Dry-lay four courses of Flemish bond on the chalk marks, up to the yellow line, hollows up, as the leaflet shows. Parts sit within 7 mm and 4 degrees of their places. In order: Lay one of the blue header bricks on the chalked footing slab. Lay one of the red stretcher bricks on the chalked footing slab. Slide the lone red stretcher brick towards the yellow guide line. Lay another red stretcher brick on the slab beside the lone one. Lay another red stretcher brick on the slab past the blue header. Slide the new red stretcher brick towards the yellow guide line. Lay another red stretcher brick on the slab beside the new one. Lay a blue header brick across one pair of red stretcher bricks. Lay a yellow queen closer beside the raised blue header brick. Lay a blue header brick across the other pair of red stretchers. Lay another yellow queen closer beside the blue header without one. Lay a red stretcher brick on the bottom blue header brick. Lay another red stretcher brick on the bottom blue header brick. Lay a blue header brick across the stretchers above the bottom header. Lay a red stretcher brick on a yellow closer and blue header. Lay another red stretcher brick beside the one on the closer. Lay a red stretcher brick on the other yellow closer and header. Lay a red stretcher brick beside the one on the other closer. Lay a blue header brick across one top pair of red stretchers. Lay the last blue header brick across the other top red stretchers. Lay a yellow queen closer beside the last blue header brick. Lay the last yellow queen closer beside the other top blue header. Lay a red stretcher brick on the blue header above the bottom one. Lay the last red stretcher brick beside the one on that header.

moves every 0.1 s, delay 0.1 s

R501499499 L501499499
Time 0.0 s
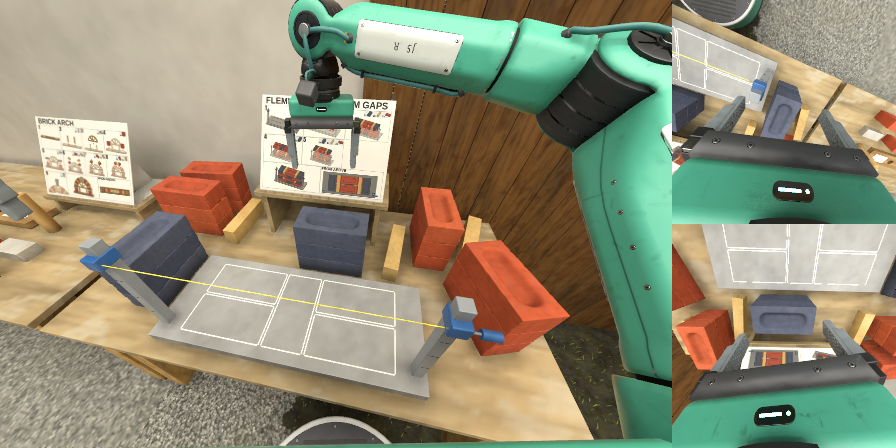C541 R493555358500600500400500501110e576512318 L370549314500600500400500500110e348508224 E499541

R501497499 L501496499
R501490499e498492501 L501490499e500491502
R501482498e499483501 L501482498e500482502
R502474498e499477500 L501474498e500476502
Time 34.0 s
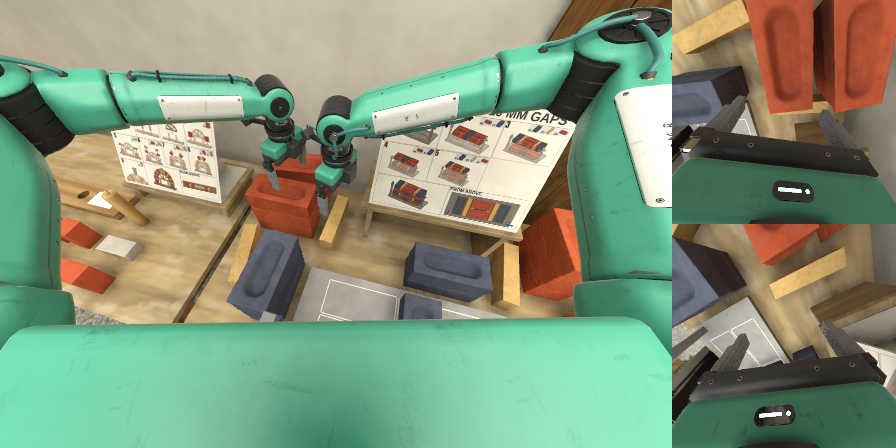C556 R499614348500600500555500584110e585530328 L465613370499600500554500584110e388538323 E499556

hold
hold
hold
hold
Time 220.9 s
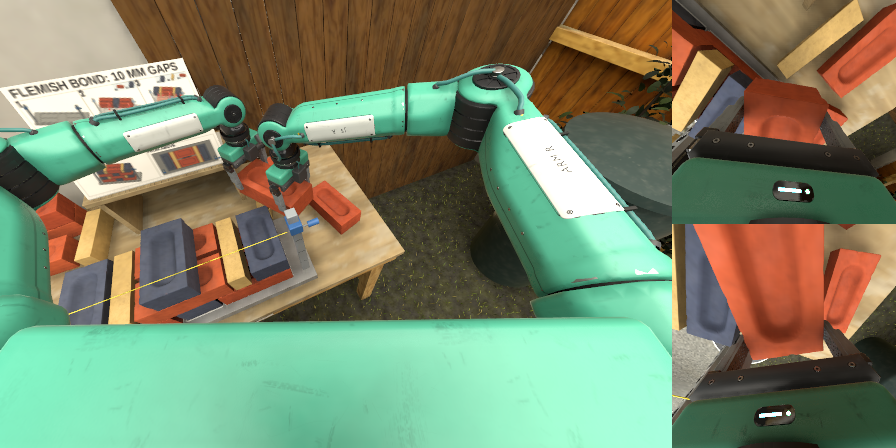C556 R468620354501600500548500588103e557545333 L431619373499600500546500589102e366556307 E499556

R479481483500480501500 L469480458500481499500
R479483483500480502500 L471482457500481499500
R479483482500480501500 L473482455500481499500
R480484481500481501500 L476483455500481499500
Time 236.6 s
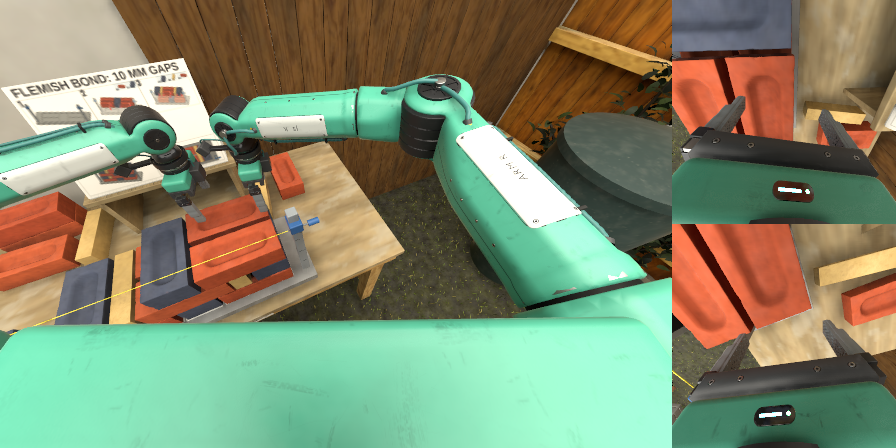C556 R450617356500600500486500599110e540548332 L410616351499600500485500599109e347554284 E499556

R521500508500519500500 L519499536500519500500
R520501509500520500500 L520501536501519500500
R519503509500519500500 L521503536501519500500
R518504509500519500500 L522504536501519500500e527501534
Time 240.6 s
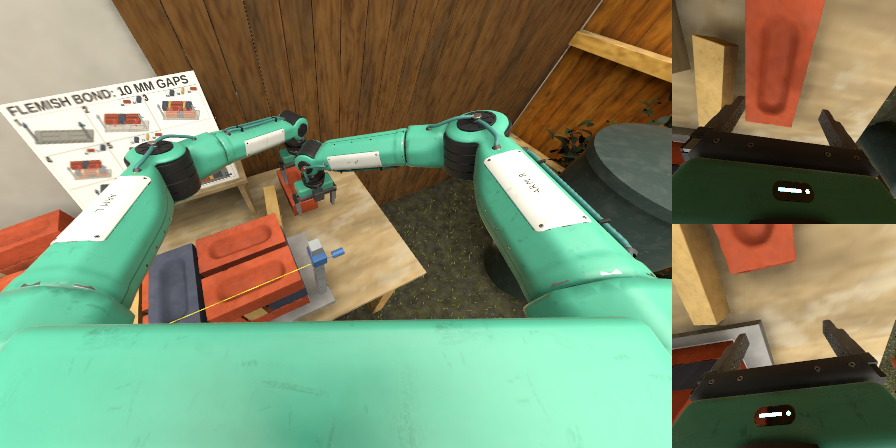C556 R483653369500600500592500540110e564563331 L466651406500600500591500541109e418574328 E499556

B543530500
B537526501
B528520501
L501497497500500500500 B519513501
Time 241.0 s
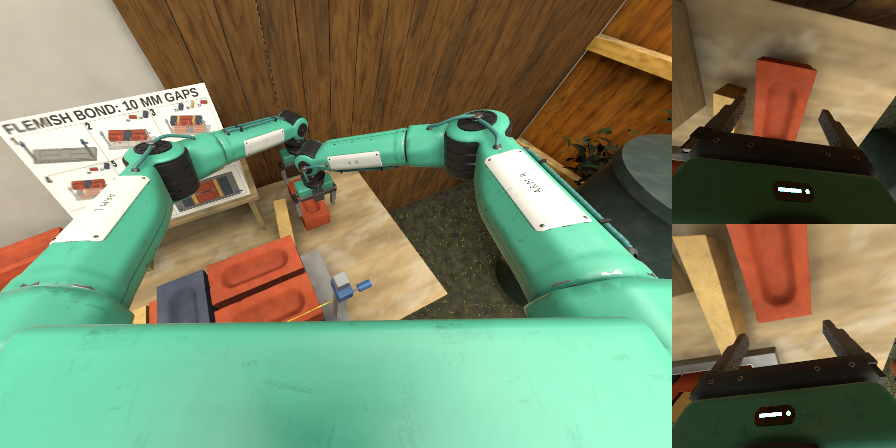C556 R483653368500600500592500540110e563563332 L466652406500600500591500541109e416573330 E499556

B509506500
hold
hold
hold
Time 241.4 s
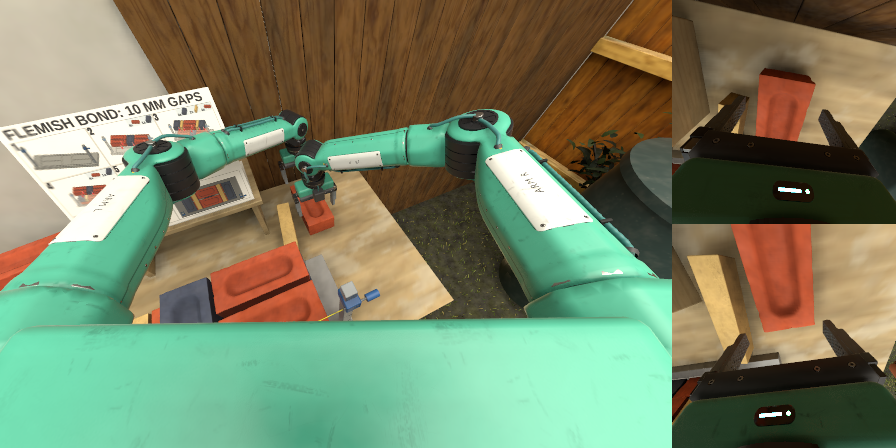C556 R483653368500600500592500540110e563563333 L466651406500600500591500541109e416573331 E499556

hold
R500507501 L500508500
R502515502 L501516501
R503525502 L502527501
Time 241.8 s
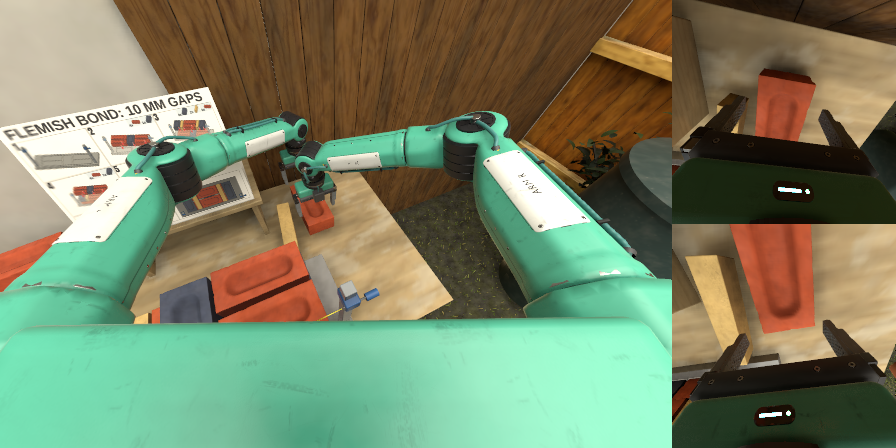C556 R483655369500600500592500540110e562563333 L466654407500600500591500541109e417574331 E499556

R502532503500500500500 L502533502500500500500
R501532501 L501533500
R500526500 L501525500
R500518500 L500517499
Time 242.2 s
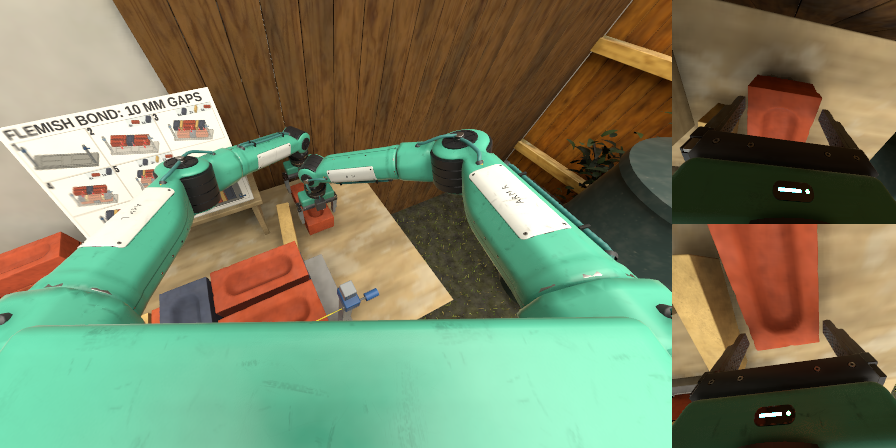C556 R484667370500600499592500540110e559571332 L466667408500600499591500541109e423582330 E499556

R500512499 L501512498
R501505499
L500501498
hold
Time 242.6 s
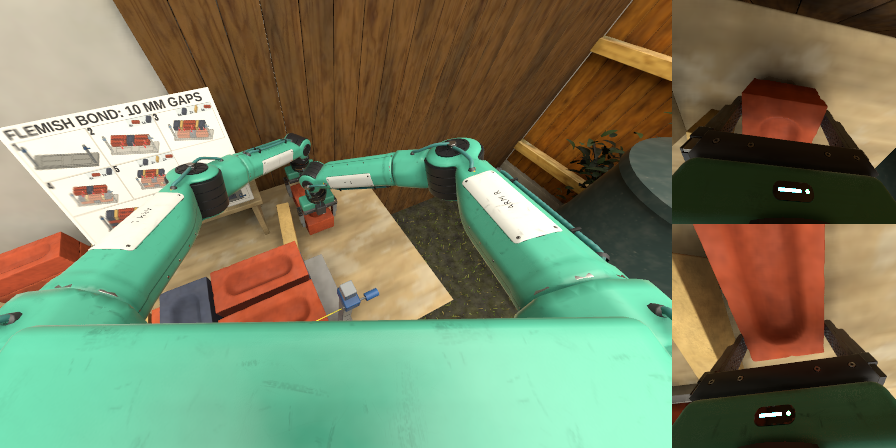C556 R484672370500600500592500540110e558575331 L466671408500600499591500541109e427585329 E499556

R500499499500500500460 L500499498500500500460
R500499499500500500460 L500498498500500500460
R500499499500500500460 L502498498500500500460
R500499499500500500490 L501498498500500500490
R500499499500500500490 L501498498500500500490
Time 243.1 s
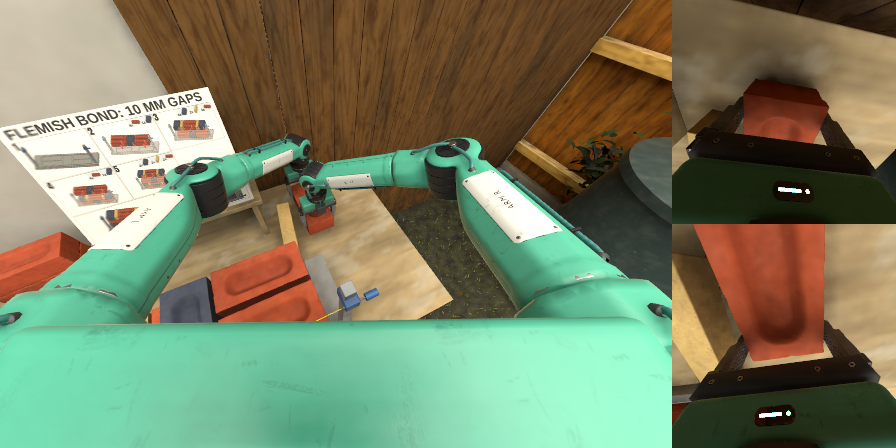C556 R484672370500600499592500540103e558575331 L466671408500600499591500541102e427585329 E499556

R500499499500500500490 L501498498500500500490
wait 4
R500491499 L501490498
R501481498 L502480497
R504464493500498500500 L503464492500498500500e483480504
R508451487501496500500 L504450484500495500500e472471503
R509443480501494500500 L502442476500493500500
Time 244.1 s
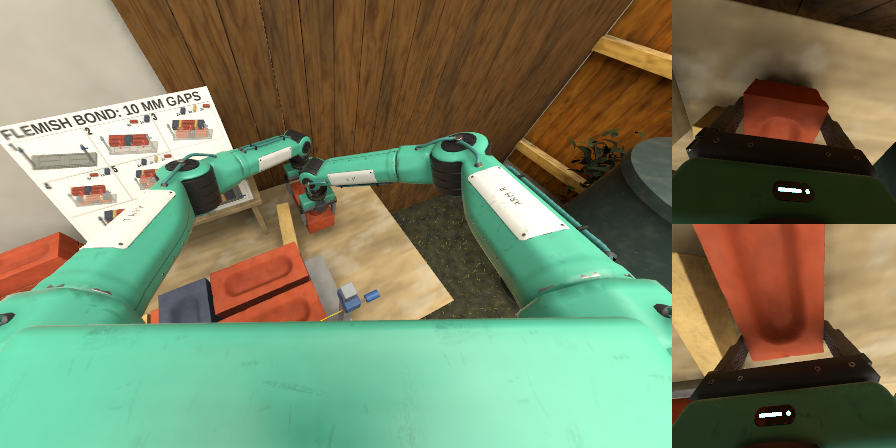C556 R485667368500600499591500540103e561571331 L467666405500600499591501541102e422582328 E499556

R508444477500492500500 L500443472500492499500
R506447476500492500500 L498447469500492499500
R505451474500491500500 L496450467500491499500
R504452473500491501500e514471499 L495451465499491499500e469478492
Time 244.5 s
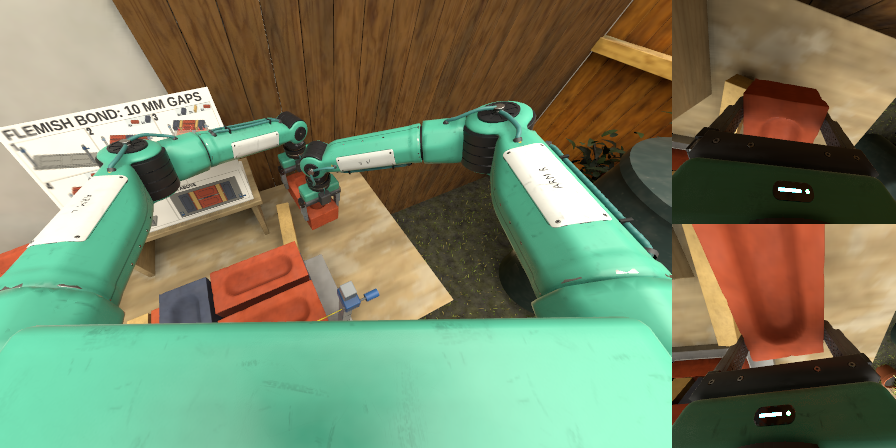C556 R488647360501600500587499549103e570558333 L466646396500600500586500550102e405570328 E499556

R503452472500491501500e513471498 L494452464499491499500e471477491
R502453471500491501500e510474498 L493453463500491499500e472479490
R500455471500491500500e507477497 L491455463500491499500e474482488
R497457471500490501500e504478497 L488457462500490499500e473483486
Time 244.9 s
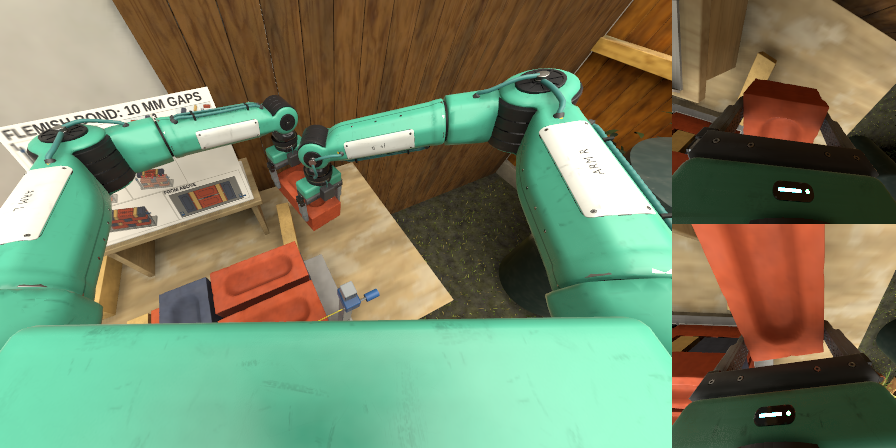C556 R489629349501600500580500560103e576546332 L463628381499600500579501561102e391561324 E499556

R494459471500490501500e499481498 L485460461500490499500e471483485
R489464471500490501500e492484499 L480464461500490499500e468485481
R483468472500490501500e486486500 L474468461500490499500e467488477
R476474472500490501500e479487500 L468474461499490499500e465491473
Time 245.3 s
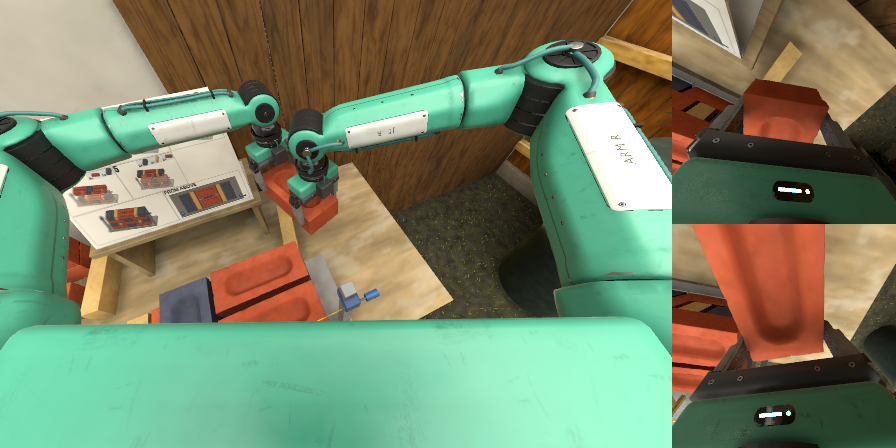C556 R486615337501600500571500571103e576537331 L456614366499600500569500572102e378554317 E499556

R472479473500490501500 L465479462500490499500e463493467
R469483474500490501500 L462483463500490499500e464497464
R468487475500490501500 L461486464500490499500e464497460
R466491477500490501500 L460491465500490499500e466499457
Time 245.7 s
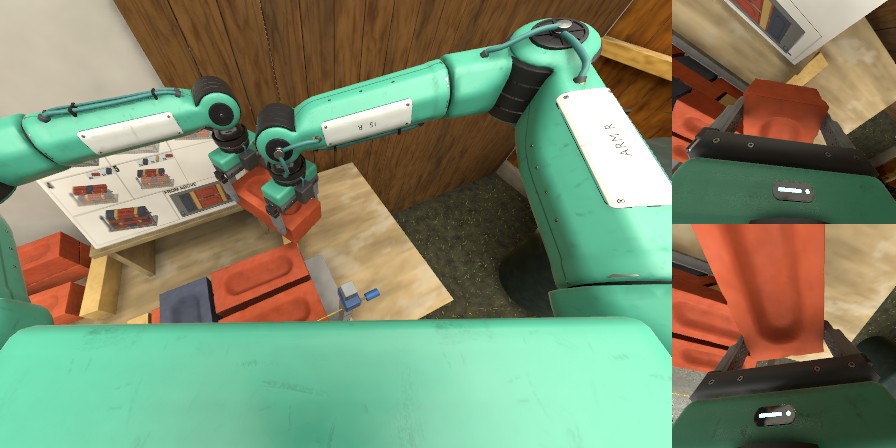C556 R475607327501600499559500580103e565533332 L441606351499600500558500581102e362551304 E499556

R466494477500490501500 L460494466500490499500e469499455
R468496480500491501500 L463496469500491499500e473502457
R472496483501492501500 L468496474500492500500e479500461
R478497487500494502500 L476496480500494500500
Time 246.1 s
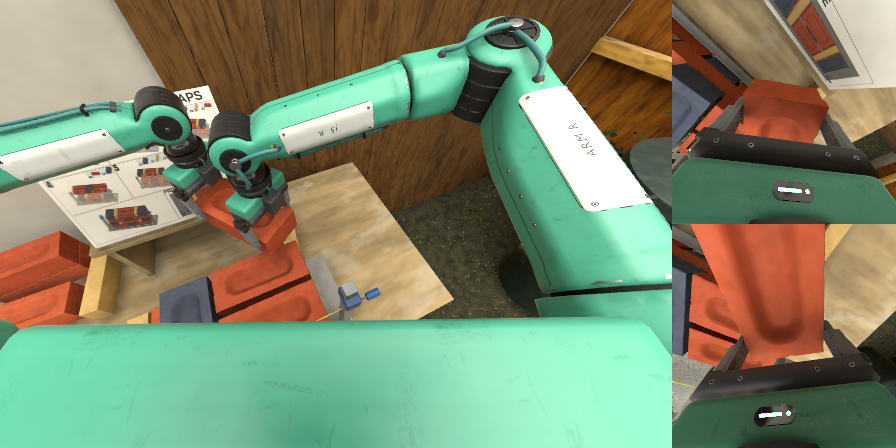C556 R461606319502600499548500588103e551533332 L425605338500600500547500589102e349551286 E499556

R485498490500495502500 L484497485500496500500
R491496494 L491496491500497499500
R494496496500498501500 L495496494500498499500
L498496496
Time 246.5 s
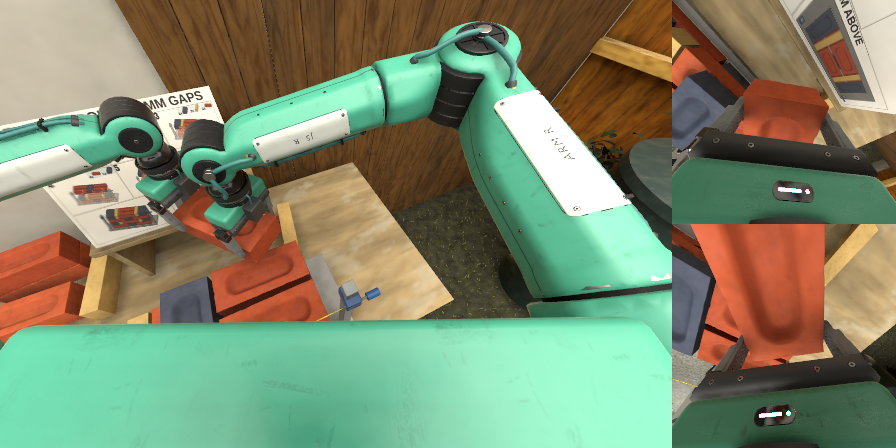C556 R454606315501600499542500591103e544534331 L416605332499600500540500591102e344551275 E499556

R499495498
hold
hold
hold
B500500506
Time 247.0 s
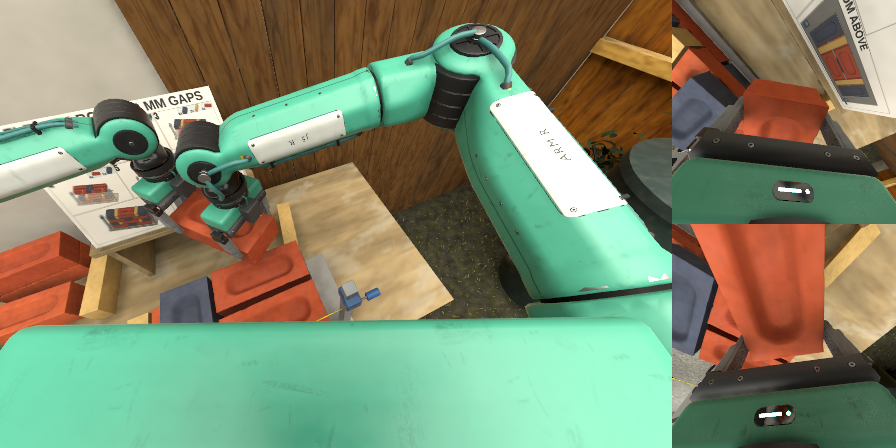C556 R453606315501600499541500591103e542534331 L415605331499600500540501592102e343551274 E499556

B500500517
B500500531
B500500542
B500499553
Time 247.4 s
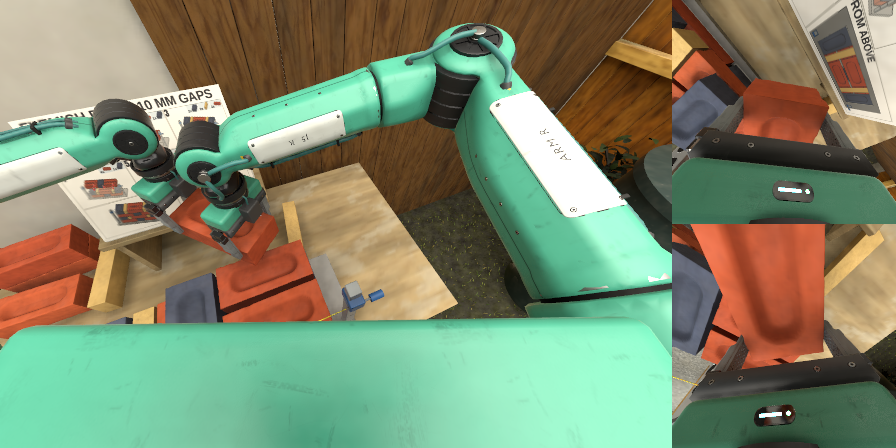C556 R453606315501600499541500591103e542534330 L414605331499600500540501592102e342551273 E499556

B500499563
B500499570
B500499576
B500499579
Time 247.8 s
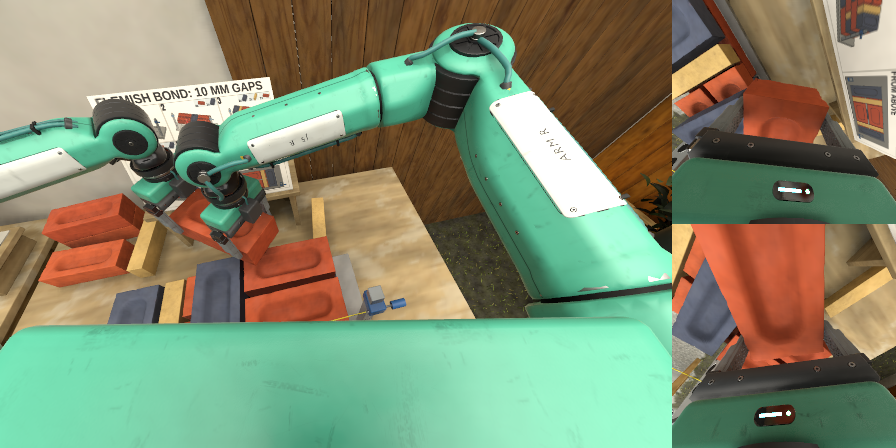C556 R453606315501600499541500591103e542534330 L415605331499600500540501592102e343551273 E499556

B500500581
B500500579
B500499577
B500499572
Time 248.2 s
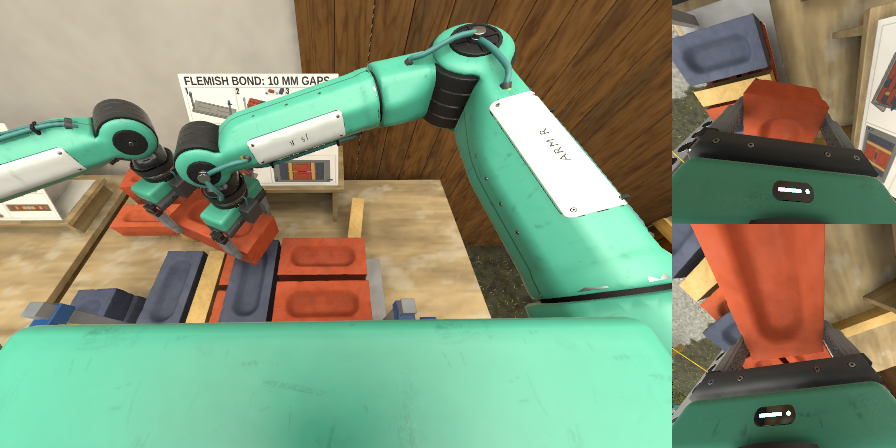C556 R453606315501600499541500591103e542534331 L415606331499600500540500592102e343551274 E499556

B500499563
B500499554
B500499545
B500500532
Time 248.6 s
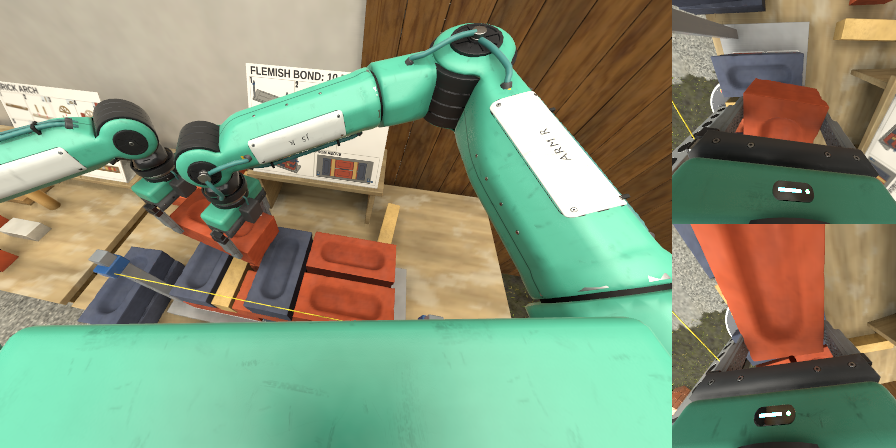C556 R453606315501600499541500591103e543534331 L415605331499600500540500592102e343551274 E499556

B500500520
hold
hold
hold
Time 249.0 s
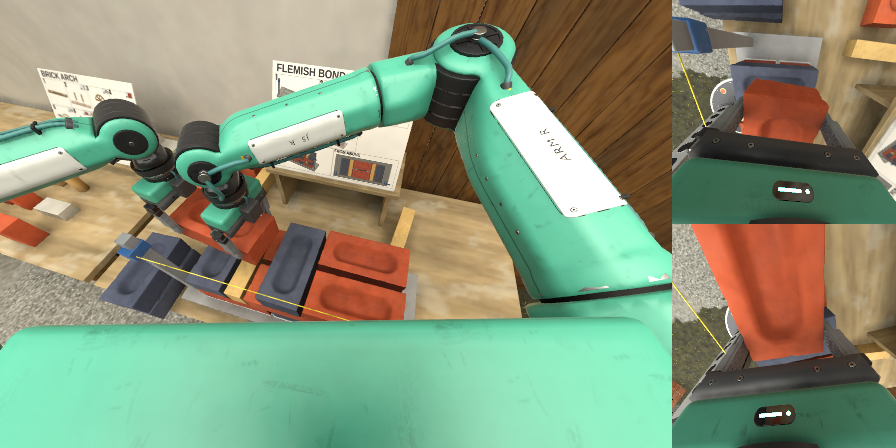C556 R453606315501600499541500591103e543534331 L415606331499600500540500592102e343551274 E499556

R501495499501500501500
hold
hold
hold
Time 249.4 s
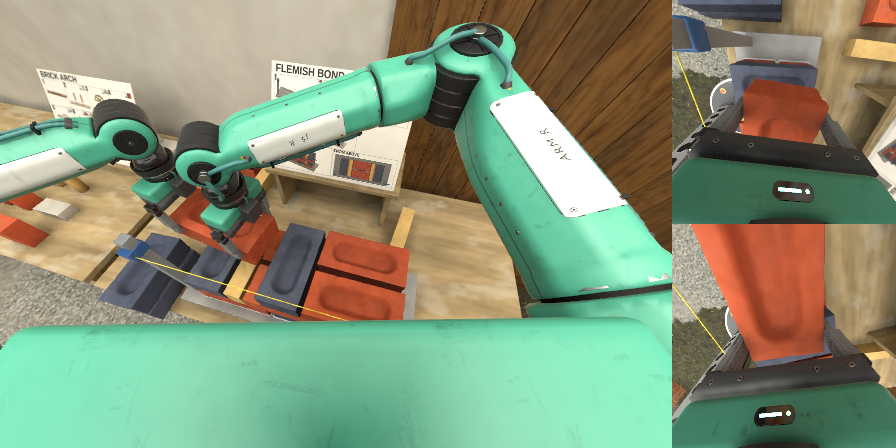C556 R453606315501600499541500591103e542534331 L415605331499600500540500592102e343551274 E499556

hold
R500498494500498500500 L499497492500498500500
R497500489500496500500 L495499485500496500500
R494503484500495500500 L491502477500495500500
